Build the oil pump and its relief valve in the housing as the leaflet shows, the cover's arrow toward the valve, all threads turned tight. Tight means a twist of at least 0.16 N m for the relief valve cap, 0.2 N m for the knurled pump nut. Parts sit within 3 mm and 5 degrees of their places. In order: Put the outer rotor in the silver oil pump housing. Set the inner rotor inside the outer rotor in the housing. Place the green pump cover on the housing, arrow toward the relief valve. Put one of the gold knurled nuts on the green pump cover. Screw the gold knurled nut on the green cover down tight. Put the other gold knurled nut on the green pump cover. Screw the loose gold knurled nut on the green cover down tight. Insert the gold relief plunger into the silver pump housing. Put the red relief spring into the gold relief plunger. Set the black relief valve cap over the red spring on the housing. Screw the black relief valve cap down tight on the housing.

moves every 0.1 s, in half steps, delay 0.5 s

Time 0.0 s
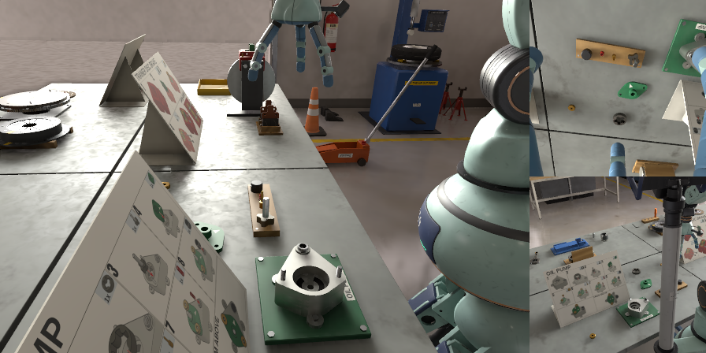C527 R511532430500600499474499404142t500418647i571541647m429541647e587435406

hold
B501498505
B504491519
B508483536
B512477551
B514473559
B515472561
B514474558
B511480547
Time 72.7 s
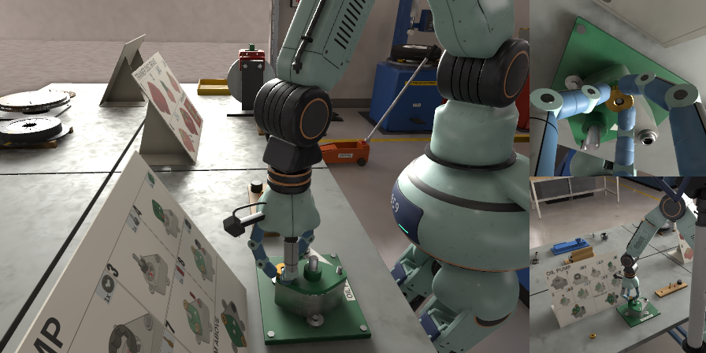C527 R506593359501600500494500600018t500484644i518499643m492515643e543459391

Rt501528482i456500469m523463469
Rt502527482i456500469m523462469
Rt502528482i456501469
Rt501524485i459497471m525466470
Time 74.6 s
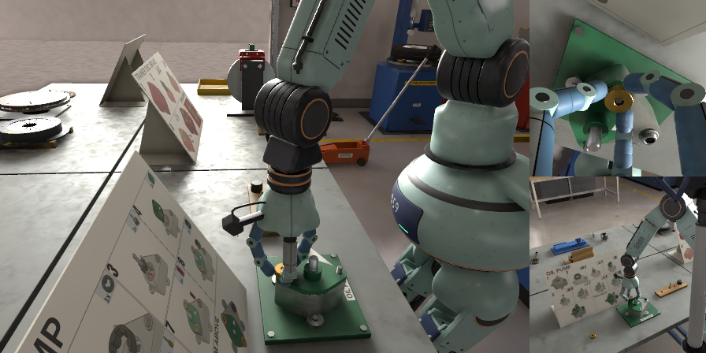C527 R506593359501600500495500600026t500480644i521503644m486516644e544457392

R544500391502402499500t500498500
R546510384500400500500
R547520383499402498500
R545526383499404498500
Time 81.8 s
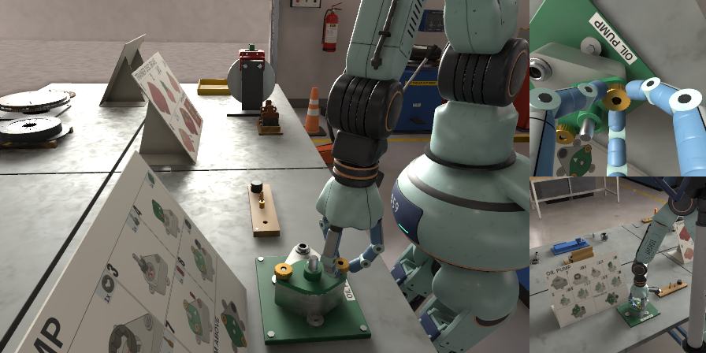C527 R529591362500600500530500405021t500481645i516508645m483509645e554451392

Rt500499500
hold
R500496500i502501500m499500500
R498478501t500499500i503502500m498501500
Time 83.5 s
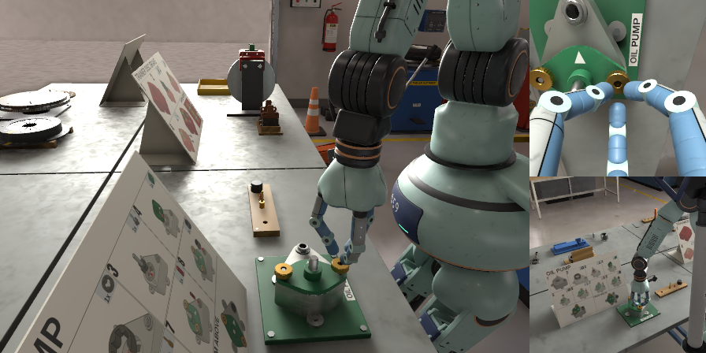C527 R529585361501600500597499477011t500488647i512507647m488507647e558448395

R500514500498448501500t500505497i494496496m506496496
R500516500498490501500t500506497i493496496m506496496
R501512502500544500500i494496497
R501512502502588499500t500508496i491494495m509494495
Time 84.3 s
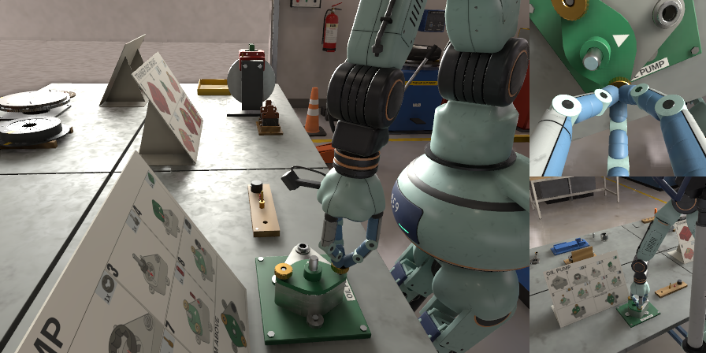C527 R528588361500600499585500552000t500494647i507504647m493505647e555449393

R503512500499612498500
R503512500500614500500
R504512499502610499500
R504512499500612497500
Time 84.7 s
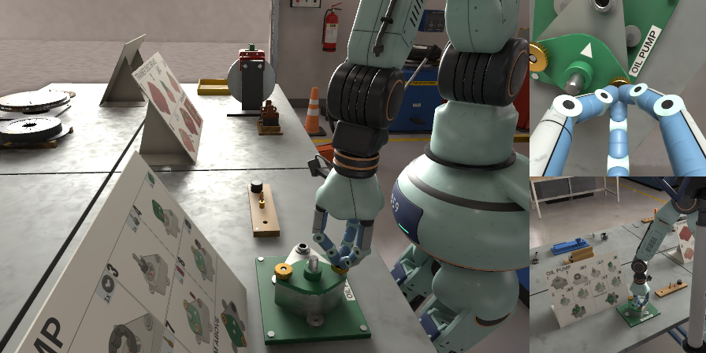C527 R528588361500600500599500484000t500494647i506503647m494504647e555449393

R503512498499610498500
R505512496499612498500
R505512496499612498500t500509495i490494494m510494494
R503512498499612498500t500510495i489493493m511493493
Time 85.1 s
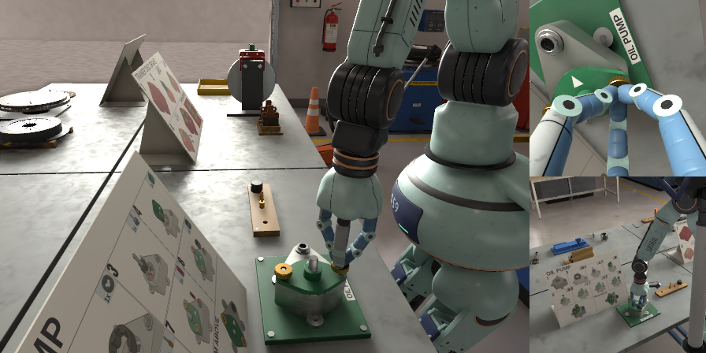C527 R528588362500600500545500411000t500494647i506503647m494504647e555449393

R502512496499612498500t500511494i488493492m512493492
R502512496500612500500t500511495
R502512496500610500500
R502512496499610498500
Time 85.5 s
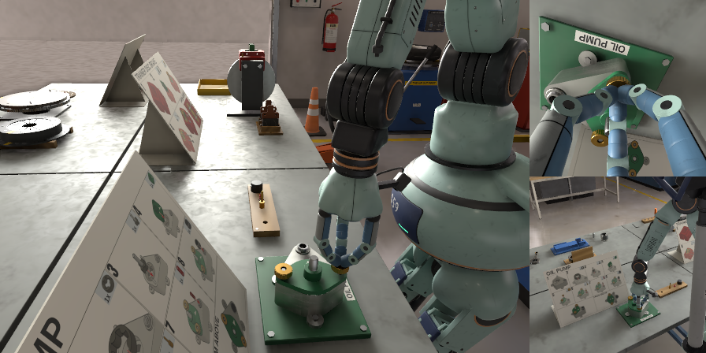C527 R528588362500600500464500407000t500494647i506504647m494504647e555450393

R499512496500610500500
R499512496500614500500m512492493
R499512496498610501500
R499512496498612501500
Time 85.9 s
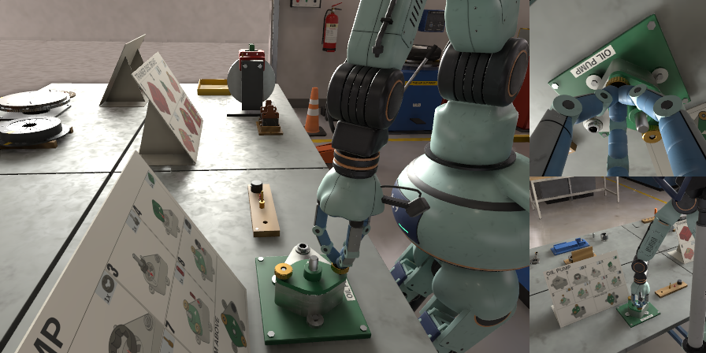C527 R528588362500600501407501464000t500495647i506504647m494504647e555450393

R499512496500612500500
R498512497500614500500
R499512498500612500500
R499512498500612500500
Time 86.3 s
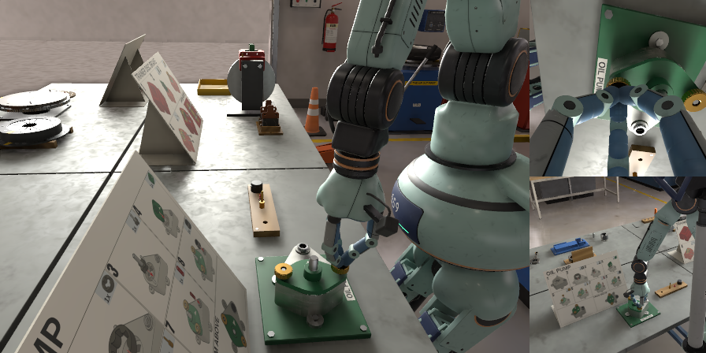C527 R529588362501600500410500545000t500495647i506504647m494505647e555450393

R499512498500610500500
R499512498500604500500
R500512500500566500500
R500512500500526500500
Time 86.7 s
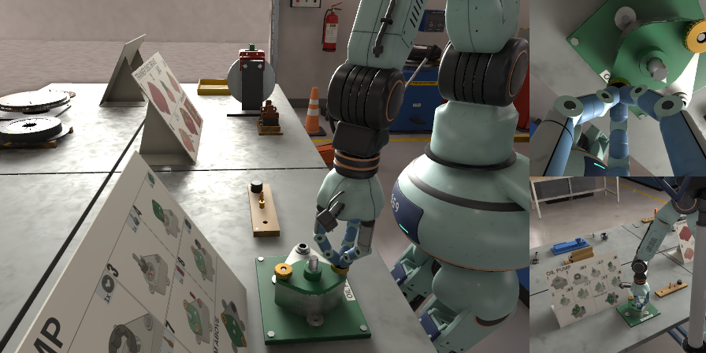C527 R529588362501600500473500596000t500495647i506505647m494505647e555450393

hold
hold
R500504500
R500498500502494499500
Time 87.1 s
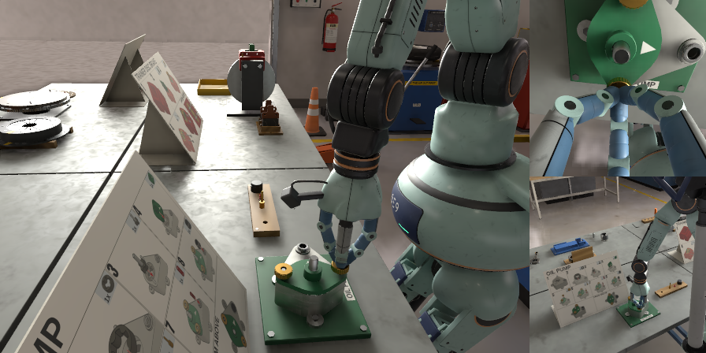C527 R529588362500600499540500592000t500495647i506505647m494505647e555450393

R500496500502456499500
R500496500500414500500
R500498500500394500500
R500500500500390500500
R500502500500390500500
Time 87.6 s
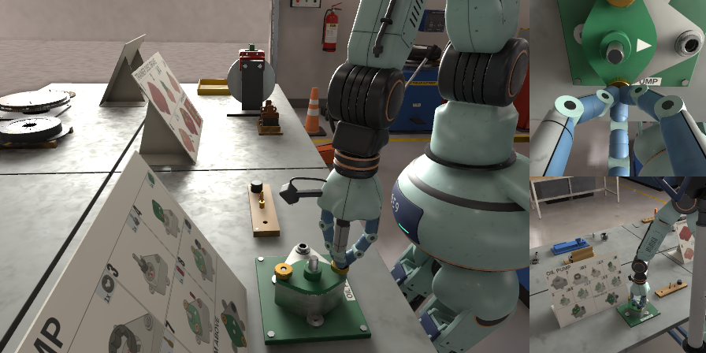C527 R529588362500600500541500591000t500495647i506505647m494505647e555449393

R500502500500392500500
R500500500500390500500
R500500500499392498500t500504497i495496497m505496497
R500500500499392498500i495497497
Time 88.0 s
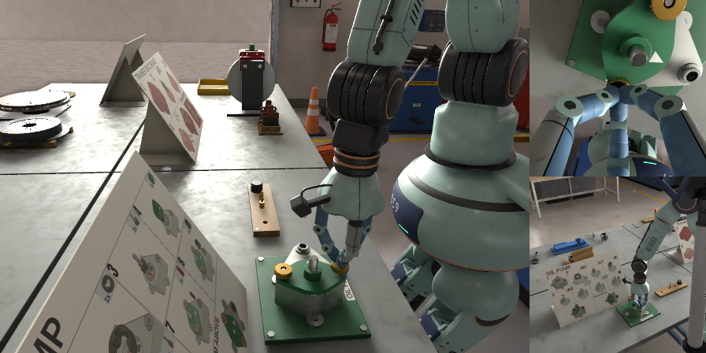C527 R528588362501600500477500597000t500495647i506504647m494505647e556449394

R500500500500392500500m505497497
R500500500500392500500t500505498i495497497m505497497
R502500499500392500500
R500500500500394500500
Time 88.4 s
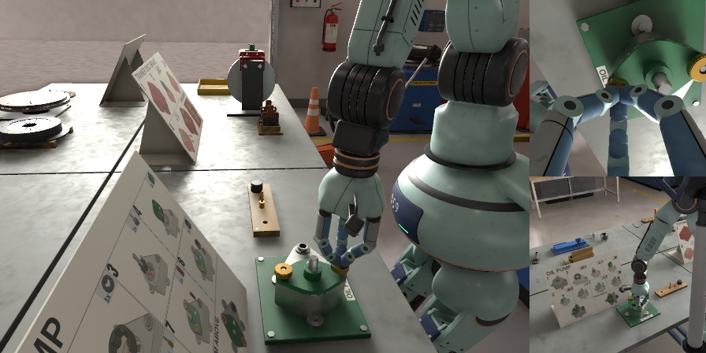C527 R528588362500600500413500548000t500495647i506504647m494505647e556449394

R500500500500390500500
R500500500500392500500
R500500500500392500500i495497497
R500502500500392500500t500504497
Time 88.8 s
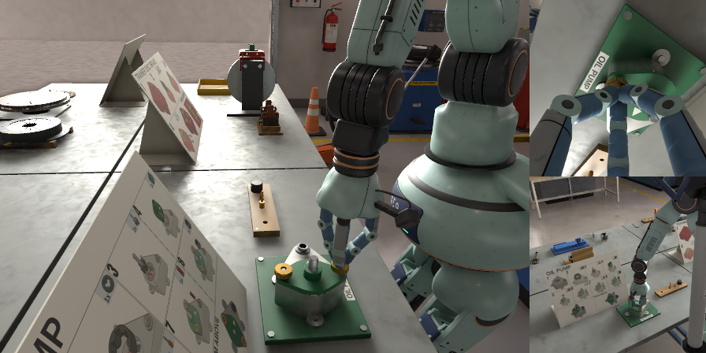C527 R528588362501600500403501478000t500494647i507504647m494505647e556449394

R500502500500390500500
R500500500500390500500
R500500500500392500500t500504498m504497497
R500500500500390500500
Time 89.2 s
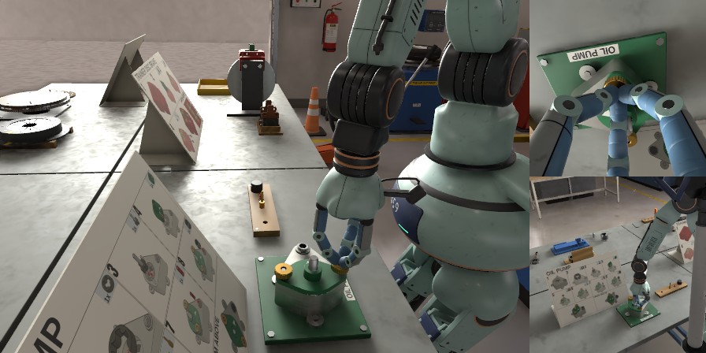C527 R528588361500600500460500409000t500494647i507504647m494505647e556449394

R500500500500392500500
R500500500500390500500
R501500502500390500500
R501500502500392500500
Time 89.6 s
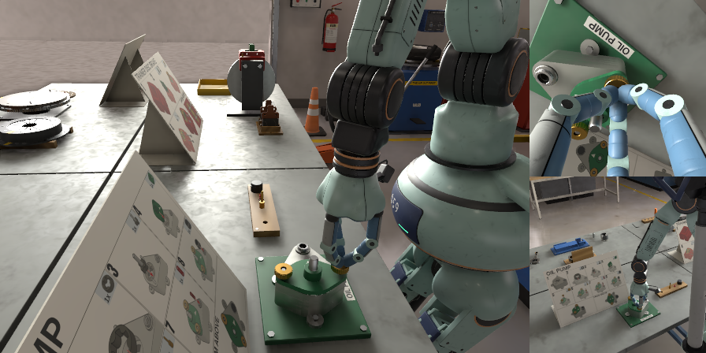C527 R528588361501600500541500409000t500493647i507504647m494504647e556449394

R500500500500392500500i495498498
R500500500498390501500
R500502500498398501500
R500508500500438500500
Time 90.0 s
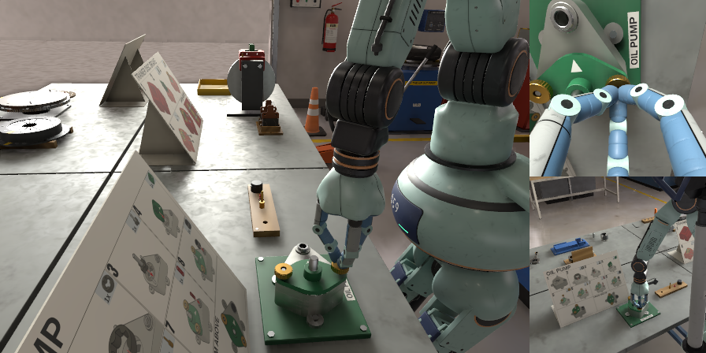C527 R528588361501600500595499469000t500493647i507504647m493504647e556449394

R502512499500486500500
R502510499500542500500
R500510500500588500500t500507496i492495495m508495495
R499510498500608500500t500510495i488493493m512493493
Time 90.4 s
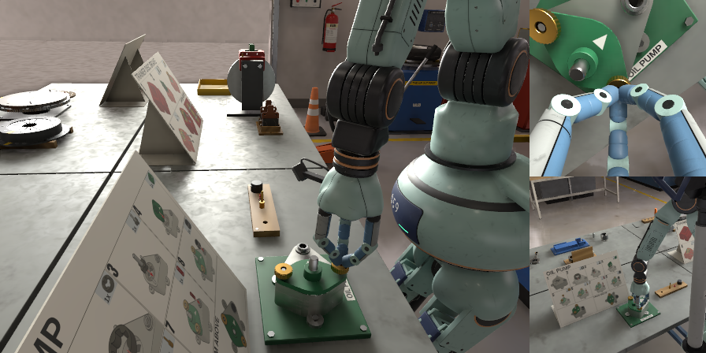C527 R528588362500600500587500549000t500493647i507504647m493504647e556449394

R502510499500612500500
R502510499499614498500
R502510499499610498500t500510495
R502510499502610499500t500511495m511492493
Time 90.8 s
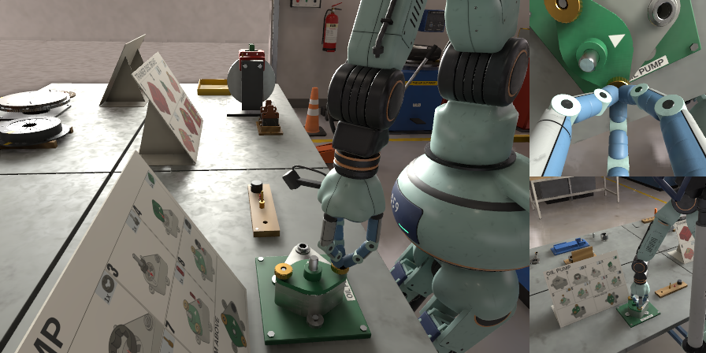C527 R528588362500600500589500545000t500494647i507504647m493504646e555450393

R502510499502612499500i488493493
R502510499499614498500
R502510499499612498500
R503510500499614498500
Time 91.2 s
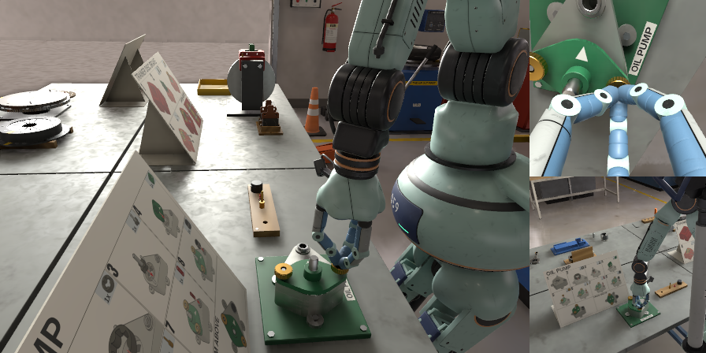C527 R528588362500600499593500464000t500494646i507504646m494504646e555450393

R503510498500612500500i488493493
R503510498500612500500
R503510498499612498500
R503510498499614498500
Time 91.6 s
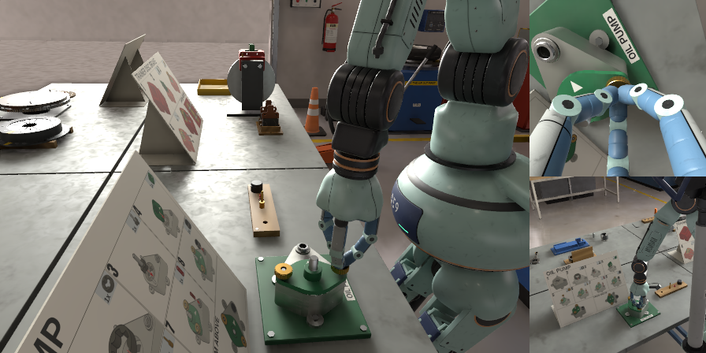C527 R528588362500600500536500407000t500494646i506504646m494504646e555450393

R502510496499614498500
R502510496500612500500
R502510496500614500500
R502510496499612498500
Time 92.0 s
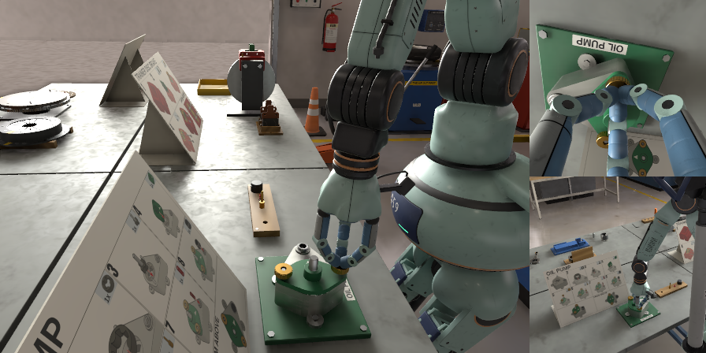C527 R528588362500600500455500410000t500494646i506504646m494504646e555450393

R500510497499612498500m512492493
R500510497500610500500
R500512497500612500500
R500512497500614500500
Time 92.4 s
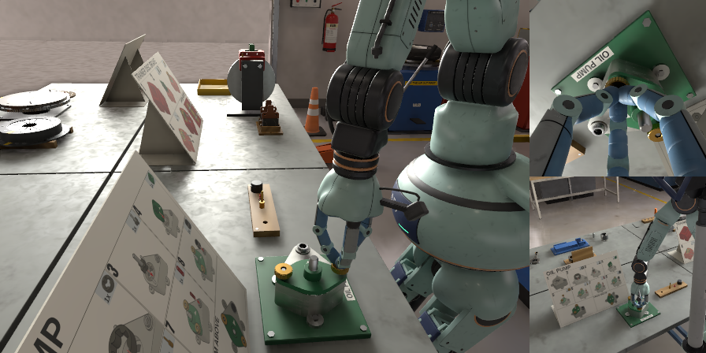C527 R528589362500600500407500463000t500495646i506504646m494504646e555450393

R500512497500610500500
R500512497500612500500
R502512499500612500500
R502512499500610500500
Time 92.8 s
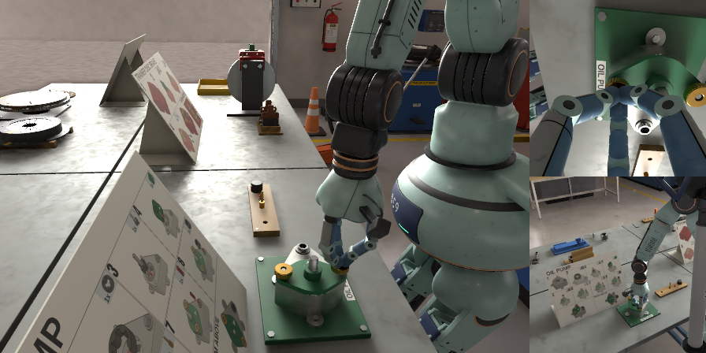C527 R528589362501600500416500554000t500495646i506504646m494505646e555450393

R500512497500604500500
R500512497500566500500
hold
hold
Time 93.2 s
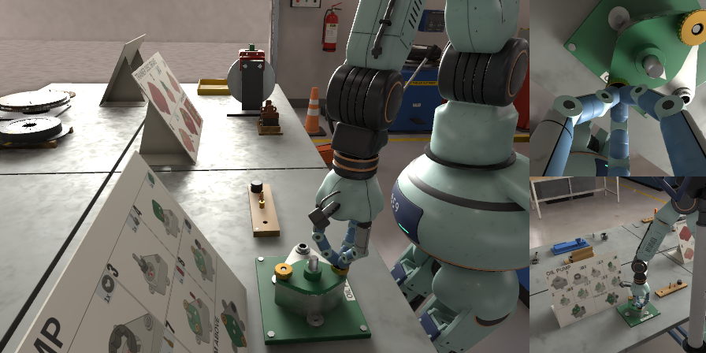C527 R528589362501600500483500599000t500495646i506505646m494505646e555450393

hold
R502504499
R502496499500494500500
R500496497500456500500
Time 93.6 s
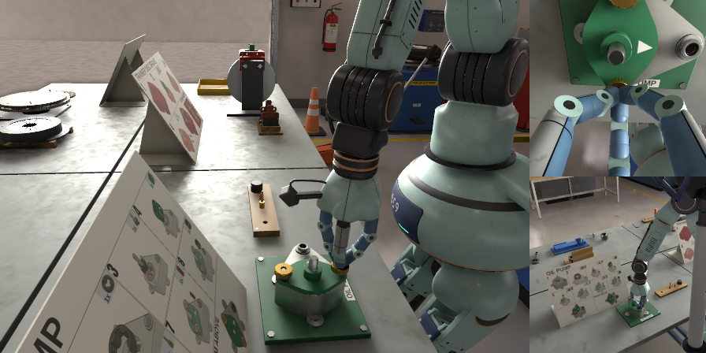C527 R528589362500600500540500592000t500495646i506505646m494505646e555450393

R500498500500414500500t500510495
R500500500500396500500
R500500500500390500500
R500500500500390500500
R500500500500390500500
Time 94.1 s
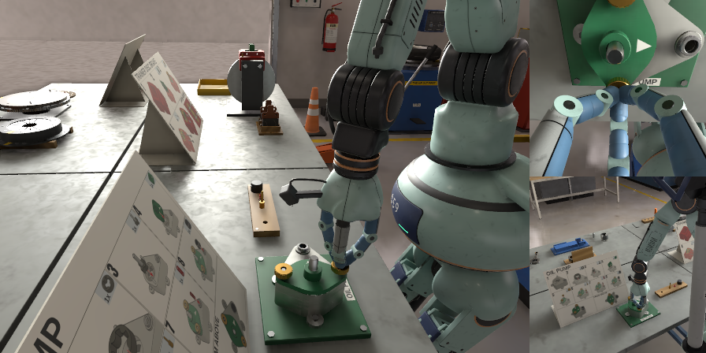C527 R529588361500600500535500594000t500495647i506504647m494505647e556449393

R500500500500392500500
R500500500500390500500t500505498i495496497m505496497
R500500500500390500500
R500500500500390500500t500504497i495497497m504497497
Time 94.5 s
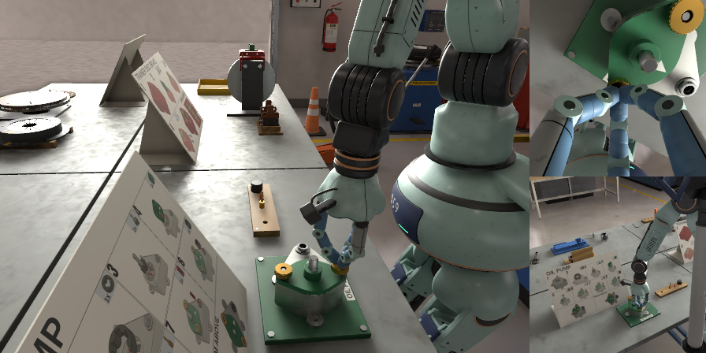C527 R528588361500600500458500591000t500495647i506504647m494505647e556449393

R500500500500392500500t500504497
R500500500502392499500
R500502500502390499500
R500502500500392500500
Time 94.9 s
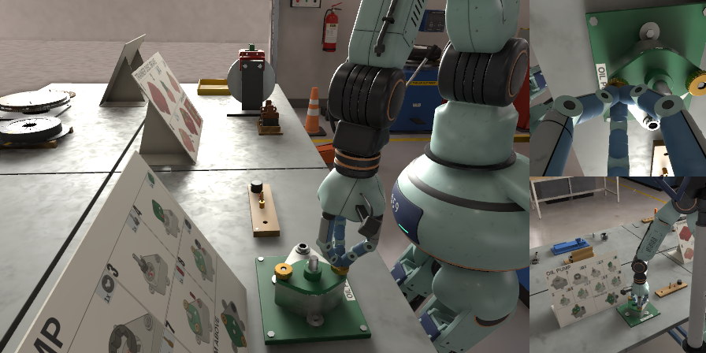C527 R528588361500600500408500540000t500494647i506504647m494505647e556449393

R500500500500390500500
R500500500500392500500
R500500500500390500500
R501500502500390500500
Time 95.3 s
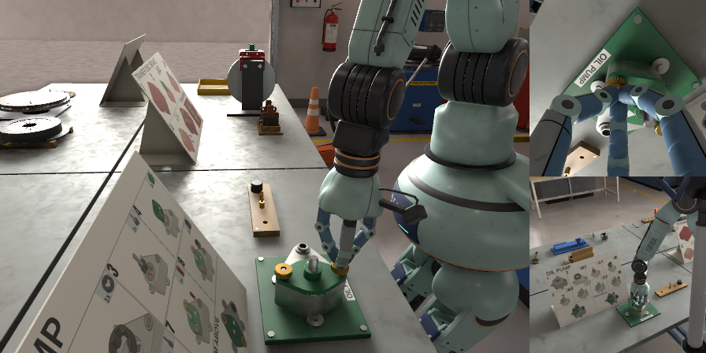C527 R528588362500600500409500459000t500494647i507504647m493505647e556449393

R500500500500392500500
R500500500500390500500
R500500500500390500500
R500500500500392500500t500504498
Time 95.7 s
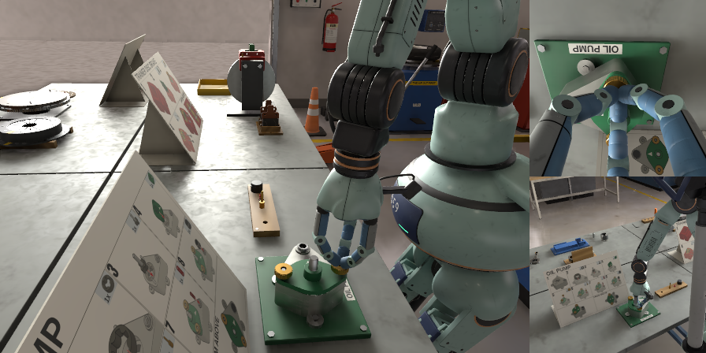C527 R528588361500600500480500402000t500494647i507504647m493505647e556449393

R500500500500390500500i495498498
R500500500500392500500
R500500500500390500500
R500500500500390500500
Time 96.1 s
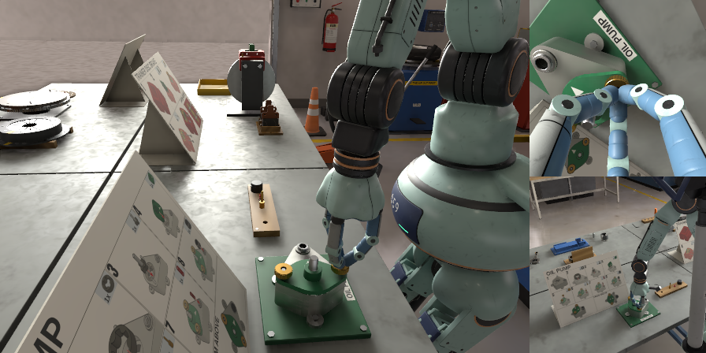C527 R528588362501600500559500419000t500494647i507504647m493505647e556449394

R500500500500392500500
R500502500498398501500
R500508500498436501500
R501512502500488500500
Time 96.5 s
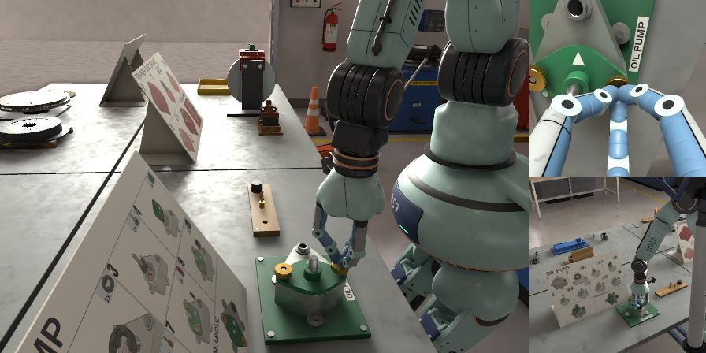C527 R528588362501600500599499489000t500494647i507505647m493505647e555449393

R502510499500544500500
R502510499500588500500t500507496i492495495m509495495
R500510500500608500500t500510495i488493493m512493493
R502510499502610499500
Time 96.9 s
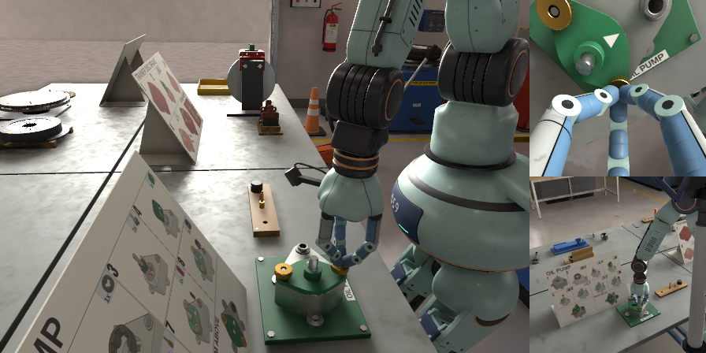C527 R528588361501600500579500561000t500494647i507505647m493505647e555450393

R502510499500610497500
R500510500500610500500t500510495m511493493
R503510500500614500500i488493493m511492493
R502510499499612498500t500510495
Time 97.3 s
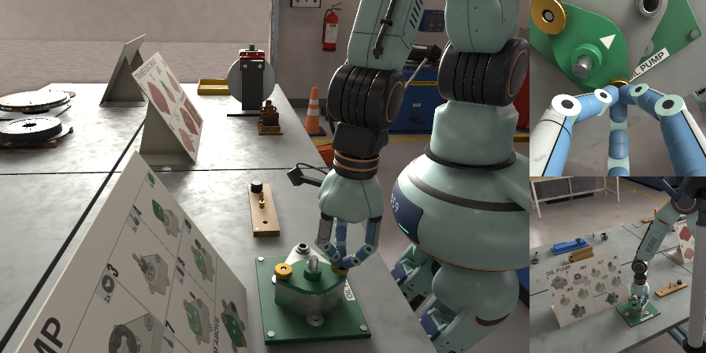C527 R528589362500600500594500535000t500494647i507504647m494505646e555450393

R503510500499612498500
R503510500502612499500
R503510498502610499500i488493493
R503510498499612498500
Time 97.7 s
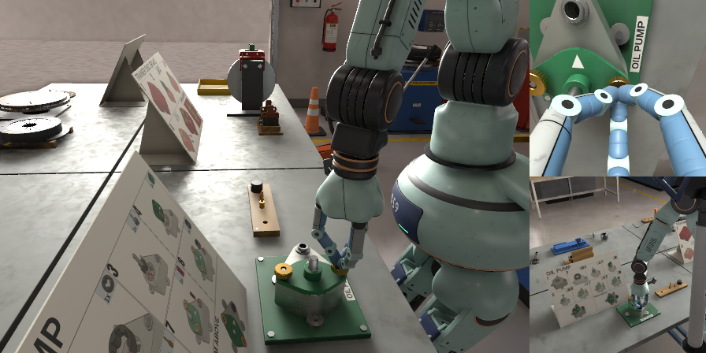C527 R528589362500600500584500446000t500494646i506503646m494504646e555450393

R503510498499610498500
R503510498500612500500
R503510498500612500500
R503510498499614498500
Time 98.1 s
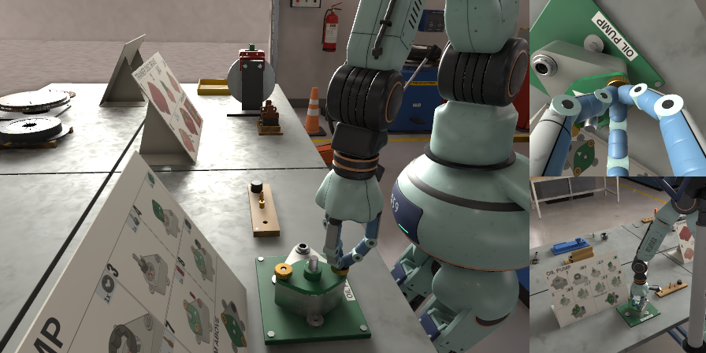C527 R528589362500600500526500404000t500494646i506504646m494504646e555450393

R503510498499612498500
R503510498500614500500
R503510498500612500500
R500510497500612500500
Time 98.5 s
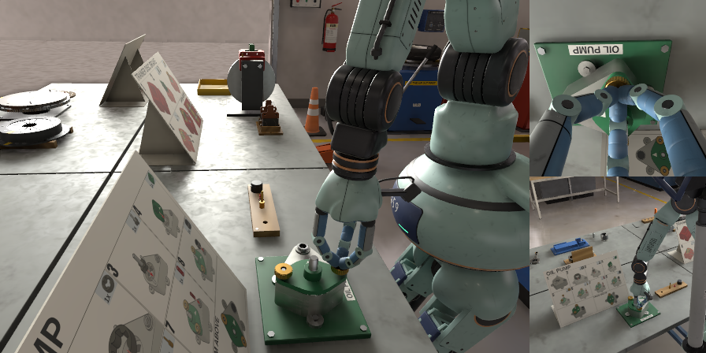C527 R528589362500600501438500422000t500494646i506504646m494504646e555450393

R500510497500612500500
R500510497500612500500
R500510497498614501500
R500510497498612501500
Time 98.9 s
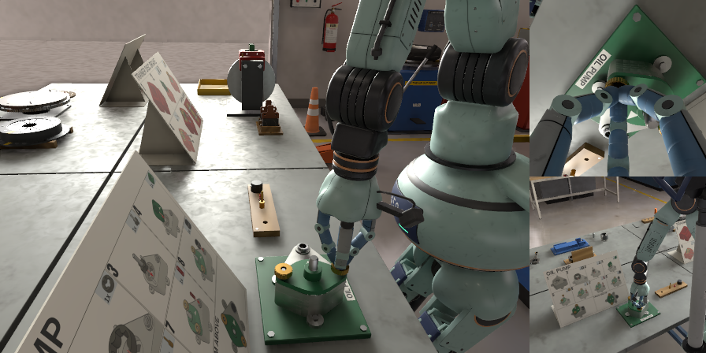C527 R528589362500600500401500483000t500495646i506504646m494505646e555450393

R500510497499610498500
R500510497499612498500
R500510497500610500500
R500510497500606500500
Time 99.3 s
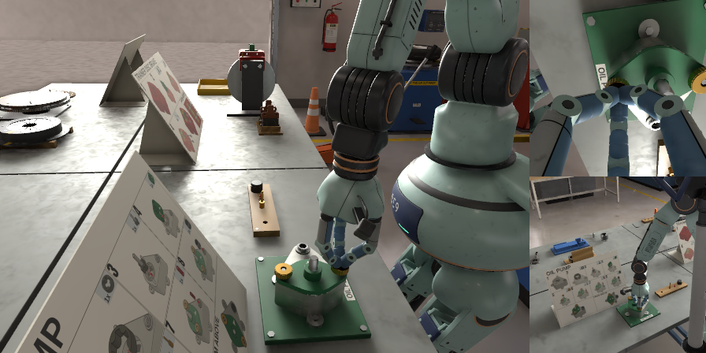C527 R528589362501600501421500562000t500495646i506504646m494505646e555450393

R500510497500566500500
hold
hold
R500510497500502500500
